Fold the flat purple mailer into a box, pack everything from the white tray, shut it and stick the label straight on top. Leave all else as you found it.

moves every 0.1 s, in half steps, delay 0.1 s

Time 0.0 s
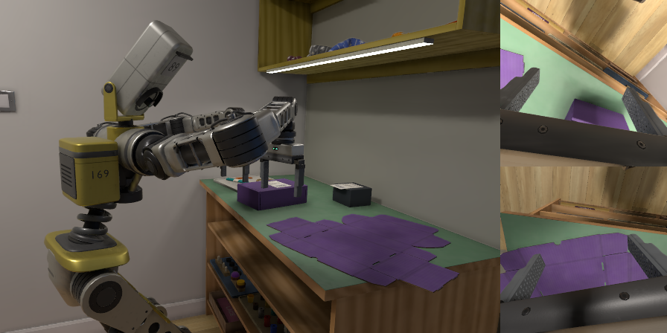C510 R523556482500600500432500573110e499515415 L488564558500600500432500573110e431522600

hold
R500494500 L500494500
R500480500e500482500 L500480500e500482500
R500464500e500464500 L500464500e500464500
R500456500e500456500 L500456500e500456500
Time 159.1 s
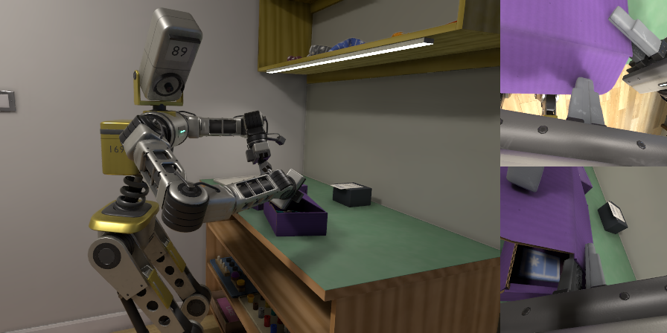C510 R539567526532533589554417512006e471551425 L516563529522592469511466407000e500522618

L519534506
L524528505
L526522505
R498496502502500502500 L526516505
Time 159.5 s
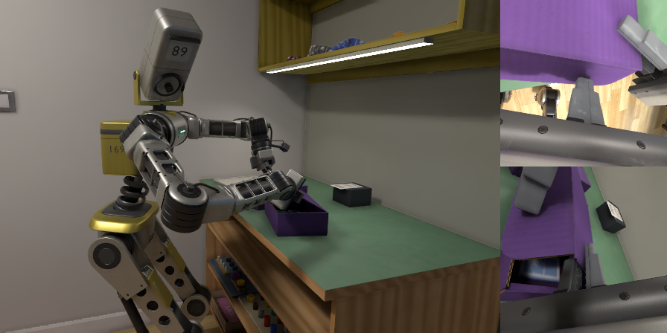C510 R539567526533532589552416511006e470551425 L520569529522592468510466407000e500525618

L526506505
R494504501502498500500 L524506505
R490510500502498492500 L512512502
R485518501501498484500 L500522502
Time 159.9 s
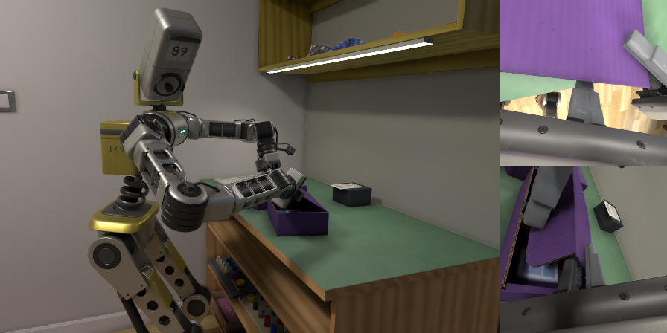C510 R540566526534531589552415509006e470551425 L524571530521593469511466407000e500526618

R485522501501498482500 L496524501
R487520502503496482500 L498524502
R487520502503496482500 L498522502
R488520500501498484500 L498520502
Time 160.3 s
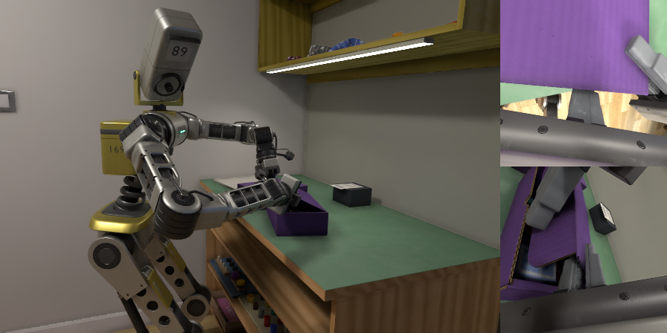C510 R538569526538524589540409508006e466555425 L523576530521593469511466407000e500529618

R490518500501498486500 L500512502
R492516500500498488500 L499502504
R492512500502498492500 L491484513
L484462521
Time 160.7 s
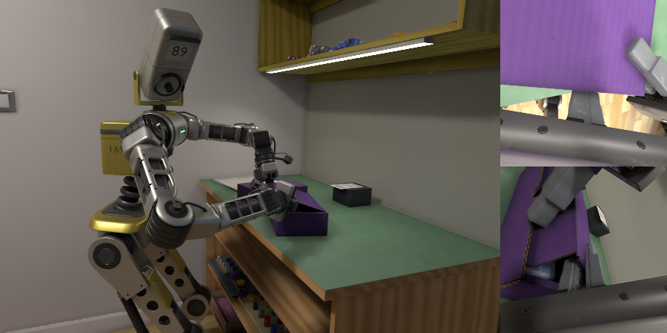C510 R537572525541519589529405507006e462560426 L522579530521593469511466407000e500531618

L494432531
L510420543e487452536
L538448558
L556488566
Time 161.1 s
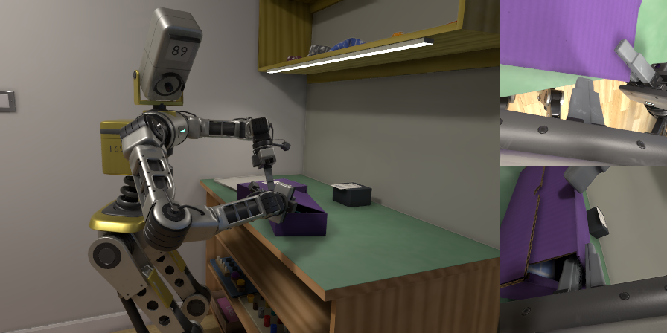C510 R536573525540518590528404507006e461561427 L521566537521593469511466407000e498523624

R502504502 L542524545
L517538518
L504528503
hold
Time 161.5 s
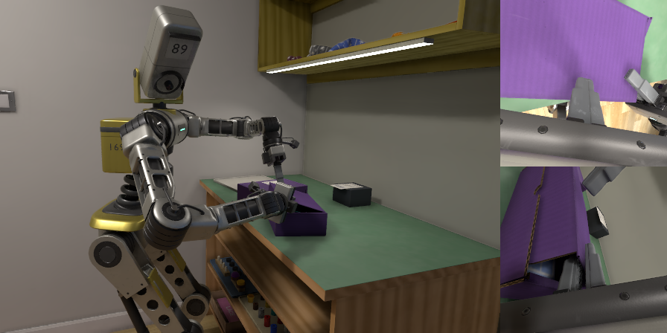C510 R536573526540518590528404507006e461561427 L529568546521593469511466407000e494525631

hold
R498502500500500502512
hold
hold
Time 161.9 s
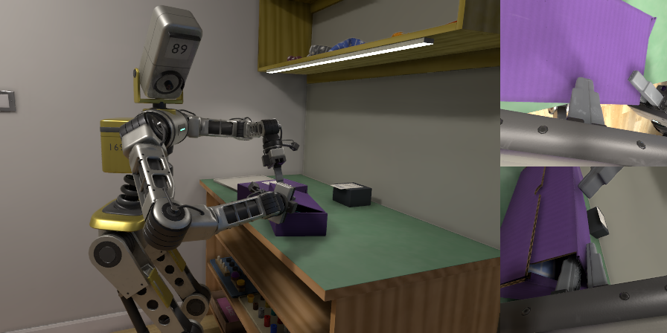C510 R536573525540518590528404507018e461561427 L529569546521593469511466407000e494525631

R502496500
R500496498
R501498486
R500498467
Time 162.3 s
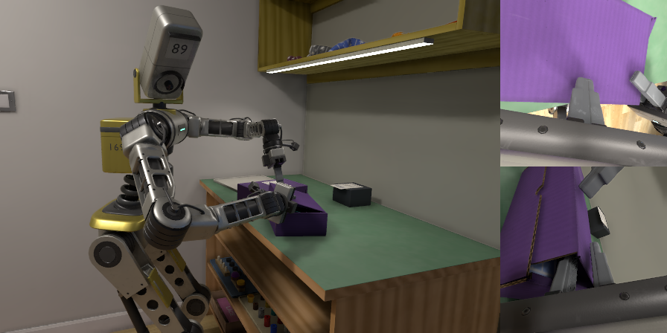C510 R536573525540519590529404507018e461561427 L529569546521593469511466407000e494525631

R500496449 L500502500
R500494439 L500506500
R499496445 L500518500
R499500461 L498532500
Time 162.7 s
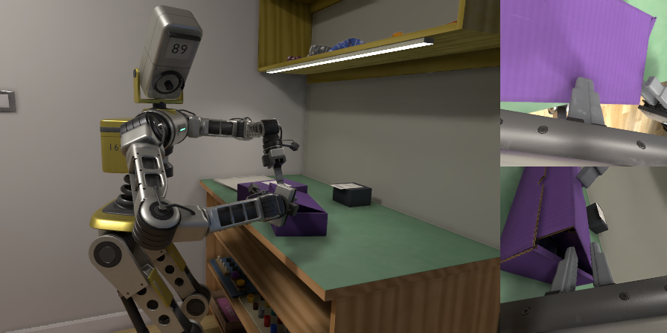C510 R536572515540518590529404507018e455560424 L529569546521593469511466407000e494526631

R500500482 L498542500
R501500496 L498542500
L498536502
L496528501
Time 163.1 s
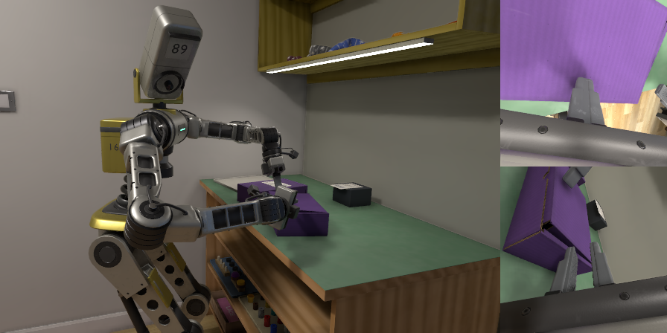C510 R536572510540518590528404507018e453559422 L529577546521593469511466407000e493530631

R500500500 L496516499
hold
L498508500
hold
R500498498 L498504500
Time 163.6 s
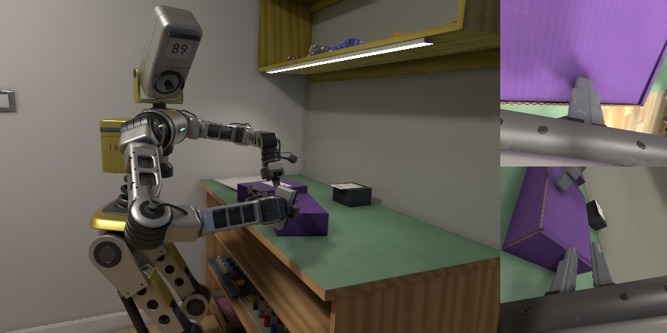C510 R536572510540518590528404507018e453559422 L529580546522592468511466407000e493531631

R502482488 L497486504
R504464478496498499500 L500464510502502500500
R509460487482488500500 L511440527511506496500
R516468503465476501482 L522434543524512492540
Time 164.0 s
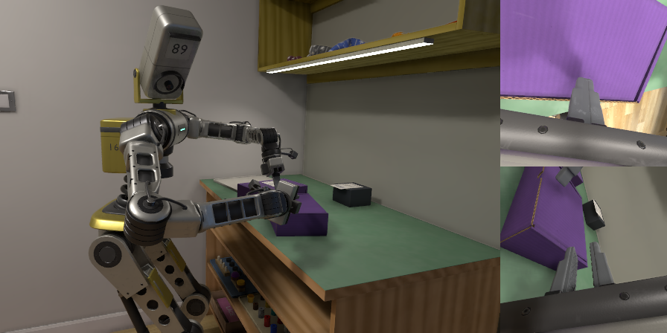C510 R536567507538521590528405510018e453556420 L529575548521593470510467406000e493529632

R523484517453470503500 L539460561539520487500
R526498525442466505500 L553490571552526484500
R527502528436462504500 L564502580561530481500
R529500528436460504500 L571502585567534478500e513464474
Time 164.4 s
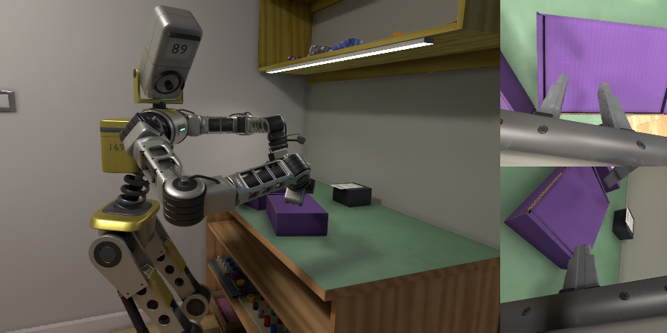C510 R541564511516556581523418552000e471547424 L539568562529596497491500400040e494520631

R529498528436460504500 L575500588570536477500e508464481
R528496526436462504500 L575498588570536475500
R524496521442466503500 L575498586570536477500
R521494516453472503500 L576494582570536477500
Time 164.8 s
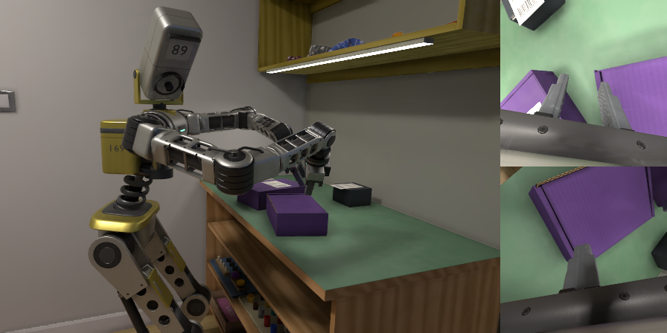C510 R548564517494588547504453588000e495536444 L555568582549580535471553420040e496513627

R517496509467480502500 L573494577568534476500
R509498506480488500500 L568494570563532478500
R504500503490494500500 L556494558554528482500
L544496545543524486500
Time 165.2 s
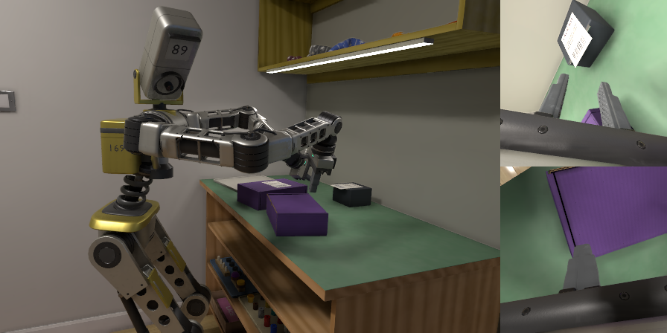C510 R551563519488596525491474596000e503527460 L570567598571547553468588465040e497512626

L533498531531516490500
R500500500500500500500 L521500518520510494500
L509500508509506496500
L502500502
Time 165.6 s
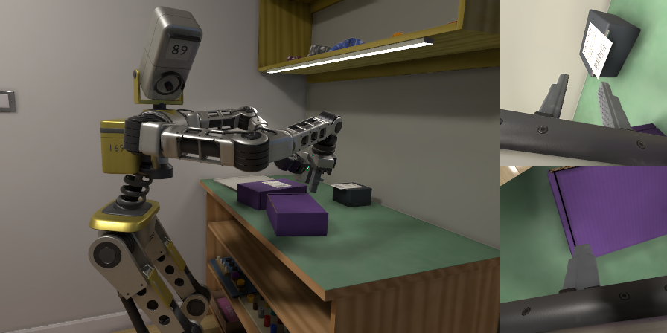C510 R551563519488596524491474596000e503526461 L577566604579531553471595488040e497512626

L500500500500500500500
hold
L500502500
L509514504
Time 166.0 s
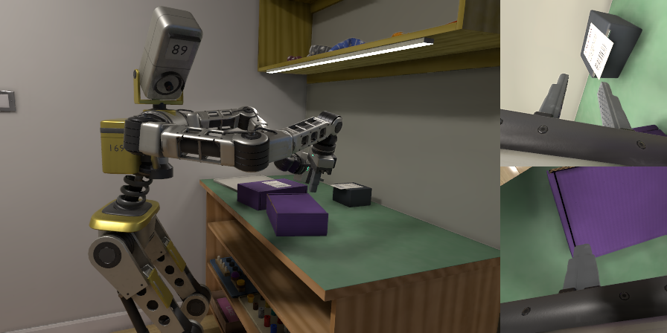C510 R551563519488596524491474596000e503526461 L577566605580530552471595488040e497513626

L521528508
L532542514
L539552518
L542542516
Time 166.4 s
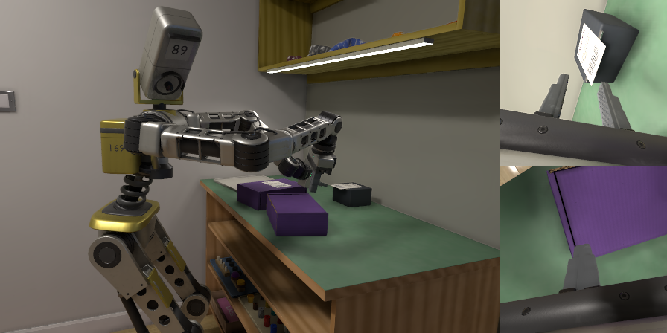C510 R551563519488596524491474596000e503526461 L582573607579530553471595488040e498517624

L540524516
L538510515
L532504514500502500460
L519502508
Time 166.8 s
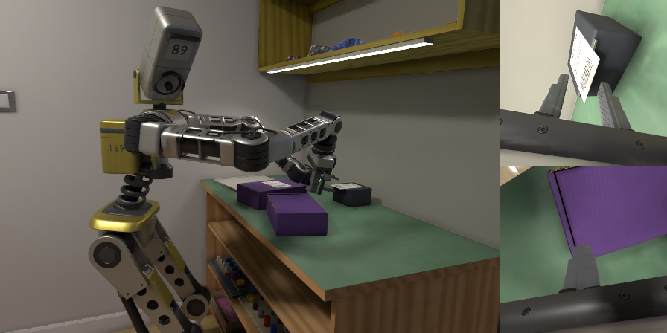C510 R551563519488596524491474596000e503526461 L591578611580530552471595488040e500522620

hold
hold
hold
hold
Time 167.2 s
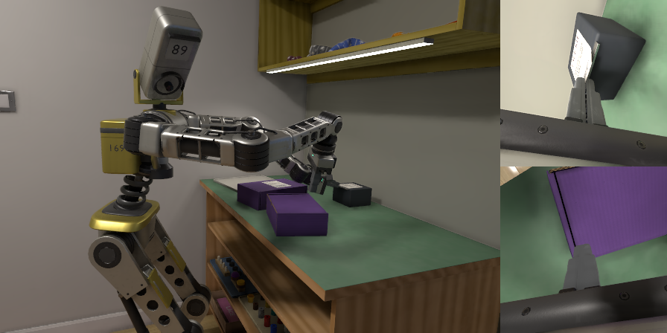C510 R551563519488596525491474596000e503526461 L593578611580530552472595489000e500523619

hold
L487498493
L472494488e496480509
L455482481
L457464481
L452444476
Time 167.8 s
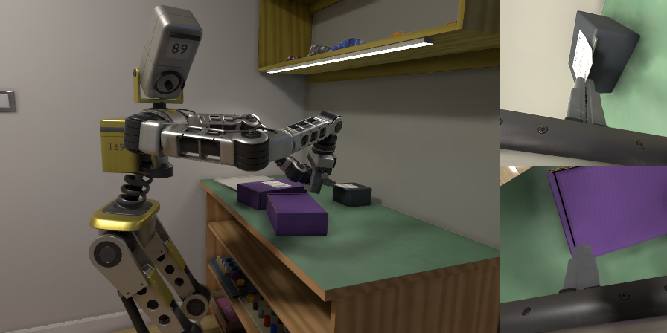C510 R551563519488596525491474596000e503526461 L587576609580530552471595489000e499520621

L441422466
L431434444500504500500
L425462422500510500500
L426484408500512500500
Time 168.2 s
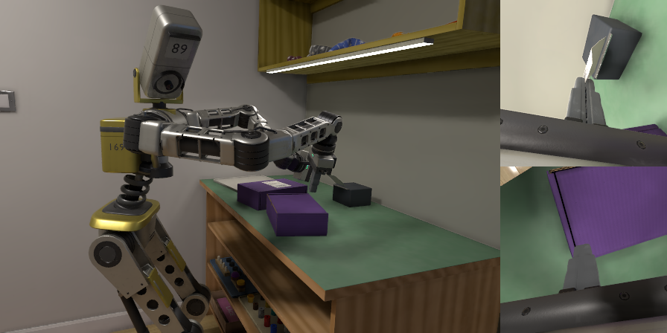C510 R551563519488596525491474596000e503526461 L574563601581530550471595489000e496510626

L427498402500512500500
L428504398500514500500
L428504398500514500500
L428504400500514500500
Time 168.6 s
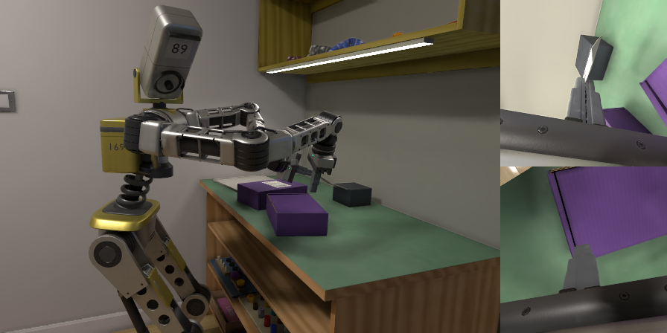C510 R551563519488596524491474596000e503526461 L558561580586530542470595492000e499509618

L428504400500514500500e519508424
L428504400500514500500e513486401
L431504403500514500500e504464385
L445502424500512500500e495464401
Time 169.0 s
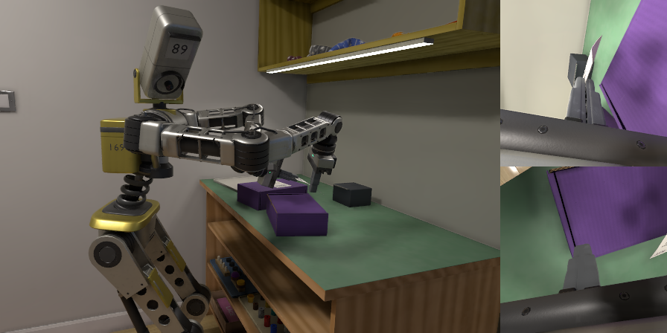C510 R551563519488596524491474596000e503526461 L542562557590530532469595495000e503509601

L461502450500508500500e491474431
L481502474e495488464
Le498496489
hold
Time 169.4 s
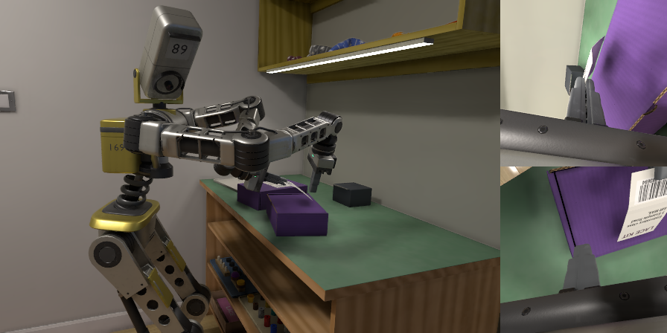C510 R551563519488596524491474596000e503526461 L532562545592530526470595497000e502503585

hold
R501506516 L498514500
R501516537 L494528501
R500532561 L491540502
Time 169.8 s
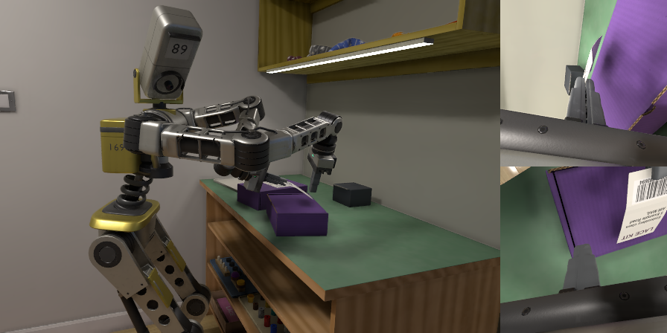C510 R551564520488596525491474596000e504526462 L532564545592530526469595497000e502504584

R501538578 L491546502
R500538575 L492542500
R498532561500498500500 L494532501
R497526546 L494526499
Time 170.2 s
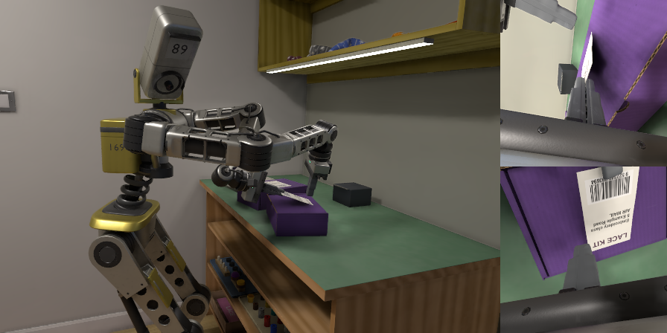C510 R551571536487596524491474596000e506529474 L531573545592530526469595497000e503510581

R497522536 L494522499
R499524526 L498512500
R499526516
R498522508
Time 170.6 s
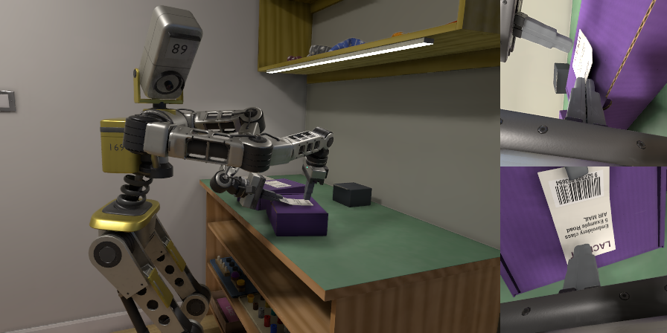C510 R551577544487596524490474596000e506530481 L530577545592530526470595497000e503514580

R500516502 L500500500500500500516
R500512500
hold
hold
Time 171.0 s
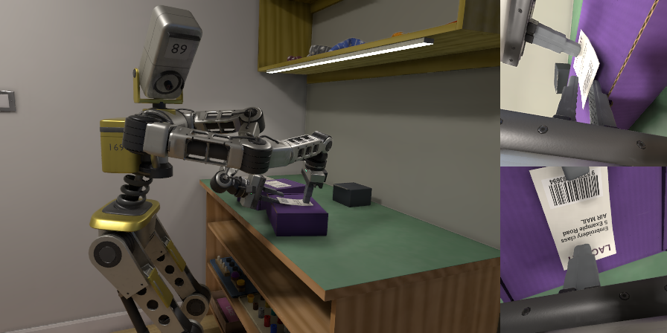C510 R550580545487596525490474596000e506532482 L530577545592530526470595497015e503513580

L498502500
L494498499
L486492497
L474486495
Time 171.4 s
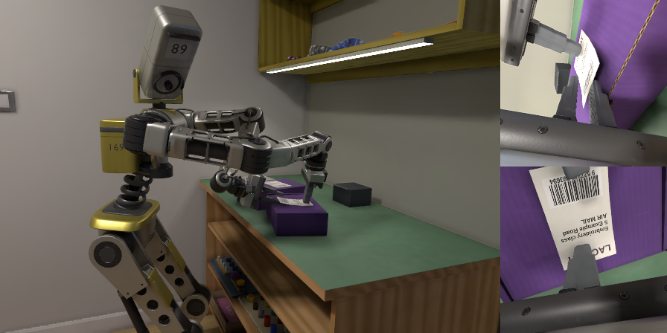C510 R550580545487596524490474596000e506532482 L529577545592530526470595497016e503513580

R500508500 L468484498
R494494499 L474482530e498476508
R486482497 L485478568500500502524e497442528
R464482497 L491472596500500500500e491418537
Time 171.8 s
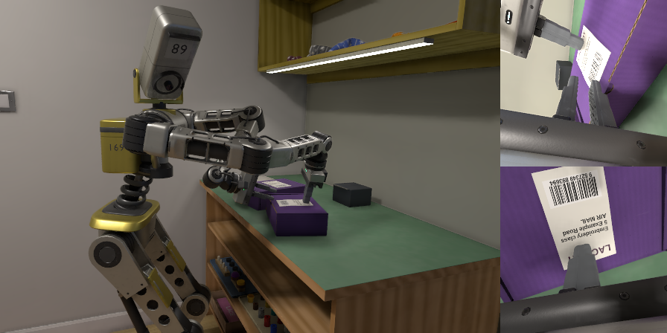C510 R550579545487596524490474596000e506532481 L523573547592530526469595497016e503511580

R446496496 L494470605e487424548
R460516494 L495472607
R484526497 L497474601
R496518501 L497480579
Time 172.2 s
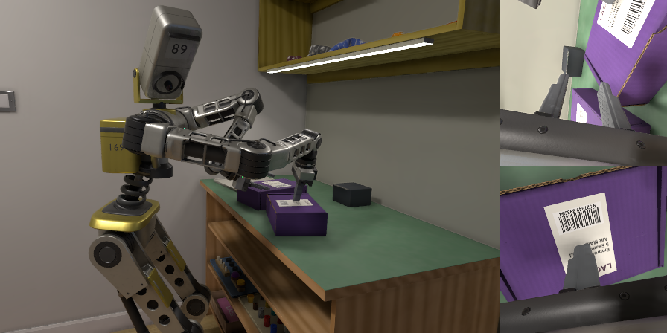C510 R541579544488596524490474596000e505534474 L522567569592530526469595497040e500495591

R498506500 L498486553
R494492499 L501494527
R484480499
R464482497
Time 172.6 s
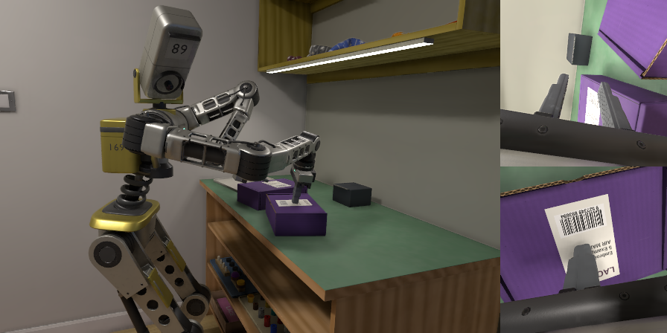C510 R540579544487596524490474596000e505534473 L521564582592530526469595497040e497489601

R448498494
R462516495 L500500500
R484526499
R496518501
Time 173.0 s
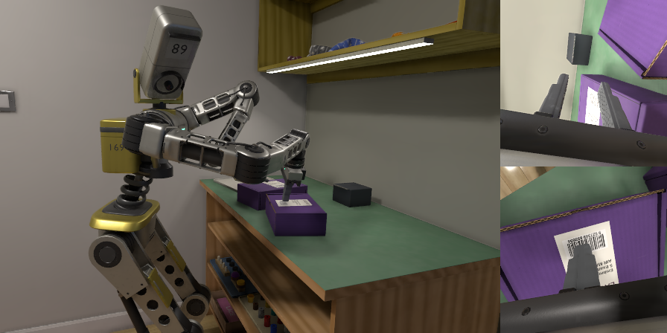C510 R532579543487596524490474596000e503536468 L521563582592530526469595497040e497489601

R500504500
R503488494
R507468485
R514448462
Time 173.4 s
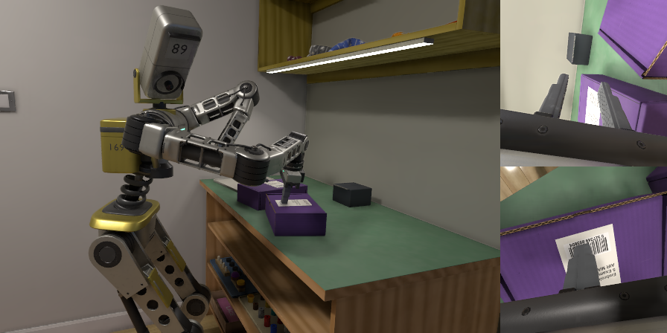C510 R532579543487596524490474596000e503536467 L521564582592530526469595497040e497489601

R519442434500500500540
R525452413
R529462404
R527468401
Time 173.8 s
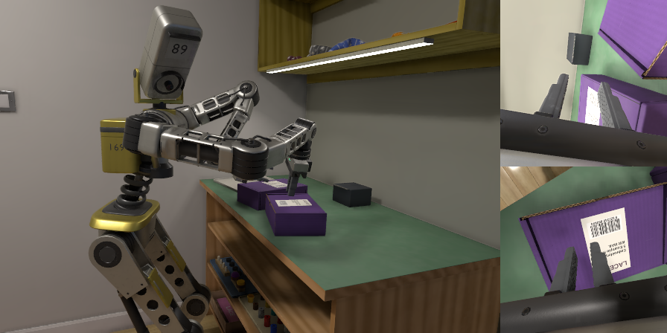C510 R536568529487596525490474596034e502530459 L521563582592530526469595497040e497489601

R525472405
R521478425
R514486450
R507494477
